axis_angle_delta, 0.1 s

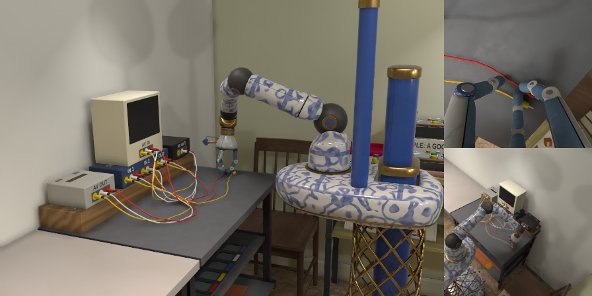R 527 -191 24, 2 17 -98, -8 -98 -17, 22, tips 0 -34 147, 10 6 146, -10 6 147. Base. Camera -210 1569 608, 38 -89 -25, -92 -39 -2

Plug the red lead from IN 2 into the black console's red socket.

position: 0.0 0.0 -0.9; rotation: -0.36 -0.93 -0.08 0.2; thumb: 0.0 0.0 0.0; index: 0.0 0.0 0.0; middle: 0.0 0.0 0.0
base: 0.0 0.0 0.0
